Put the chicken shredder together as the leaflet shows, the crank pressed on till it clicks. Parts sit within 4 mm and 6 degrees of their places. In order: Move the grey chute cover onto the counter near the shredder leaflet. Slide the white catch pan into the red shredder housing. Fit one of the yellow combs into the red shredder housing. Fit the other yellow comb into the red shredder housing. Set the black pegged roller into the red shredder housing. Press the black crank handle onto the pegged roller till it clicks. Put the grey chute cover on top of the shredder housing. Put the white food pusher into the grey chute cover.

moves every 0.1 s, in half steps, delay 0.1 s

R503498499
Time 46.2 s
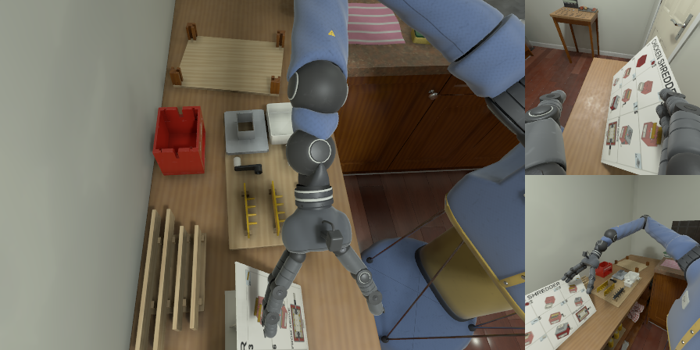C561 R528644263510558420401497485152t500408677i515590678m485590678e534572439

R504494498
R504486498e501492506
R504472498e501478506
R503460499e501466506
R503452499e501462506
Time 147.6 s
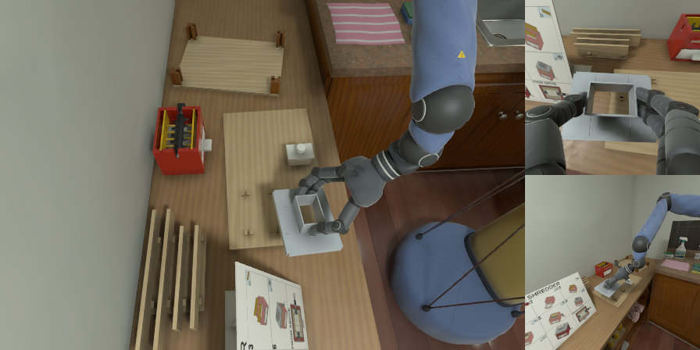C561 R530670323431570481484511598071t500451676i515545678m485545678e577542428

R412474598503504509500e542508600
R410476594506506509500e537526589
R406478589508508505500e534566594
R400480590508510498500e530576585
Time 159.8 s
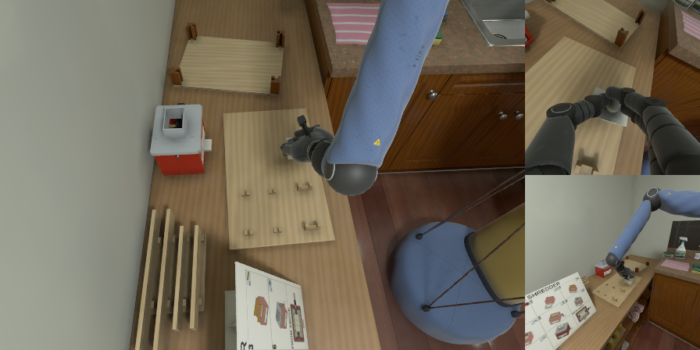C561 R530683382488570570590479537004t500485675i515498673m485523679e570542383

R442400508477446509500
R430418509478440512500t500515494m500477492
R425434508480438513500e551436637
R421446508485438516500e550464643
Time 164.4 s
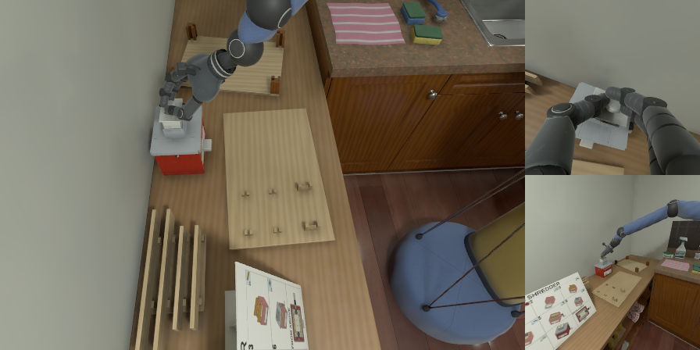C561 R444656386425566501475469592004t500484676i515498673m485523679e584550451

R504508498
R502506497
R503506499
R503506499
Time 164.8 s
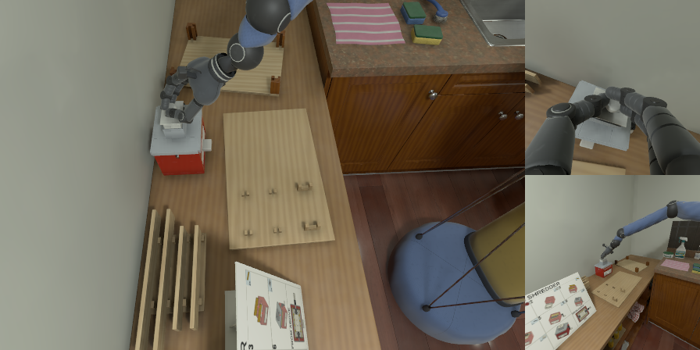C561 R444658386425566502475469592004t500484676i515498673m485523679e584551450

R503508499
R502506497
R504506498
R504506498
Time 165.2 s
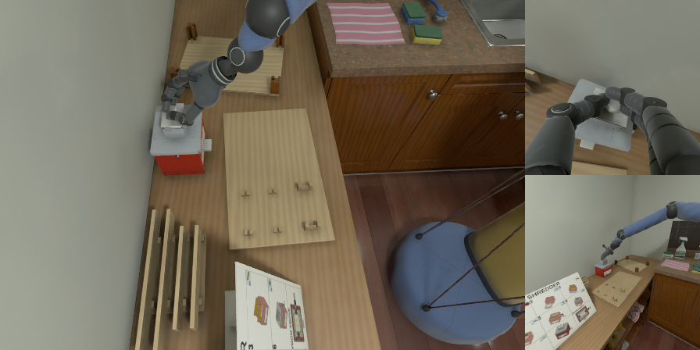C561 R444660386425566501475469592004t500484676i515498673m485523679e583553450

R503508499
R503506499
R504504498
hold
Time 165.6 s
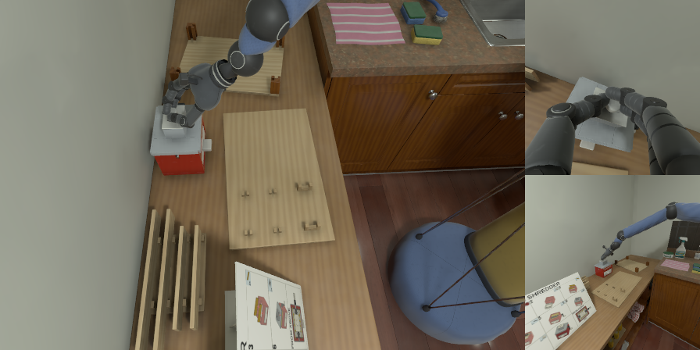C561 R444662387425566502475469592004t500484676i515498673m485523679e583554450

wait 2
Rt500508497i500499500m500485495
R504494498t500501499i500499500m500497499
R506492499t500499500i500501500m500501500
R507488500t500498500i500503500m500502500
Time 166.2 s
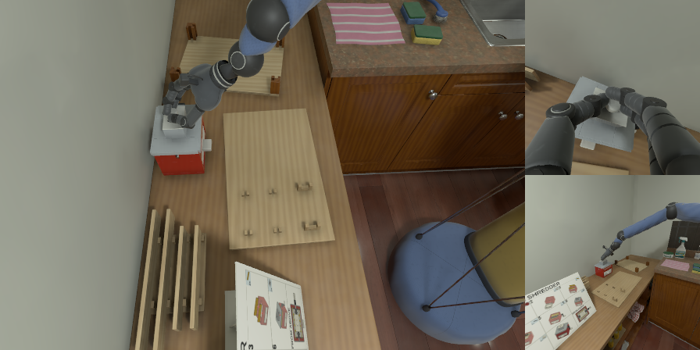C561 R444662386425566501475470592005t500483676i515498673m485523679e583554450

R514478500t500497500i500505500m500503500
R524466499t500494500i500511502m500505500
R540450500t500486500i500526504m500512499
R554440502499500497500i500526504m500508499
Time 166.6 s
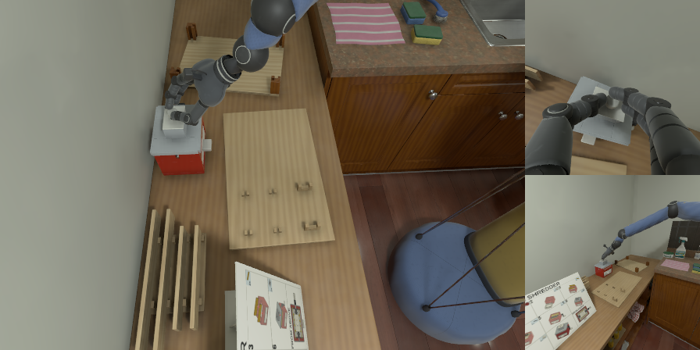C561 R448658387425566501475469592017t500478676i515506674m485528679e585552453

R567432503499500494500i500520503m500503499
R577432503500498493500m500498500e536460540
R582434503500498493500i500505501e537458539
R575440502500500493500
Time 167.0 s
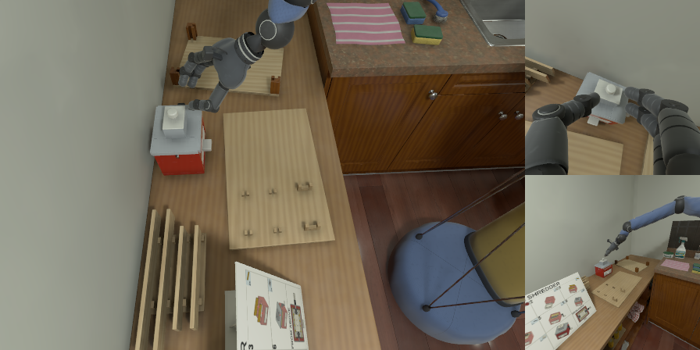C561 R462645388427568500473471592041t500467676i515529677m485533678e592544461

R558454502
R538468501501500496500
R521484502
hold
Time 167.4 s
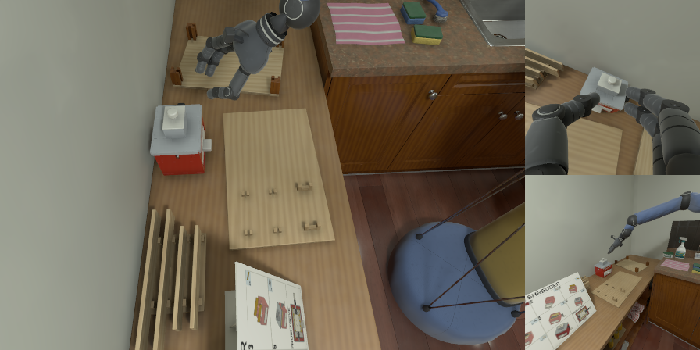C561 R472637388429570500472472592042t500467676i515531678m485532678e599538468

hold
R502496497
hold
hold
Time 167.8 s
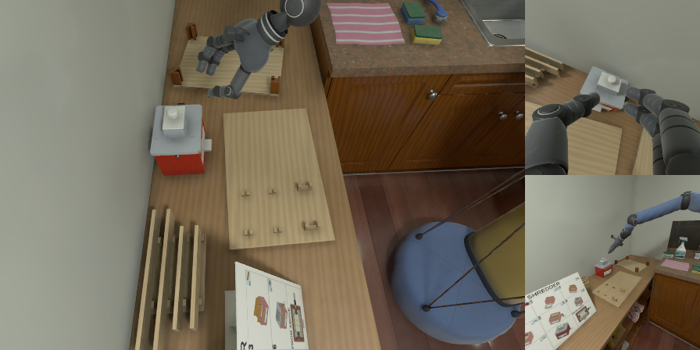C561 R473637389429570500472472592042t500467676i515531678m485532678e599537468

hold
hold
hold
hold
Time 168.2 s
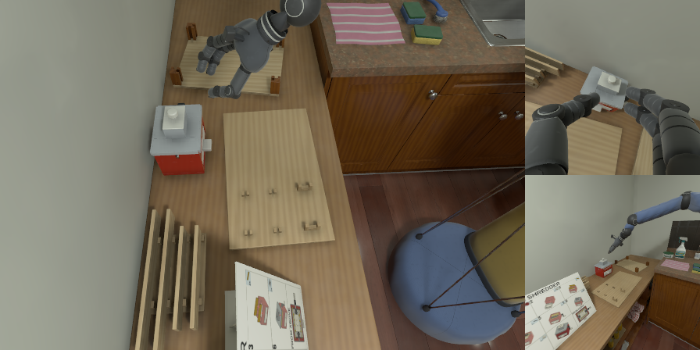C561 R473636389429570500472472592042t500467676i515531678m485532678e599537468

hold
hold
hold
hold
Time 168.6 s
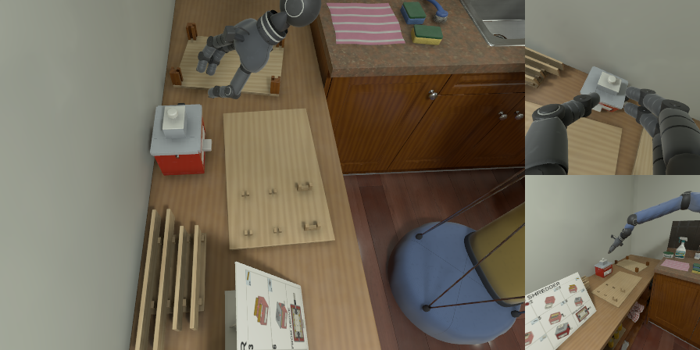C561 R473637389429570500472472592042t500467676i515531678m485532678e599537468

done
